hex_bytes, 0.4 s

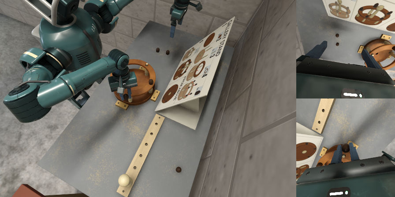R -87 644 373, 5 98 -17, -96 -1 -29, 23. L 165 569 760, -1 100 0, -44 0 -90, 110. Base. Camera 820, 2 87 49, 100 -2 0

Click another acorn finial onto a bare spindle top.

3AF91B6817BD7FA98AFF2800800800800800800000800800800
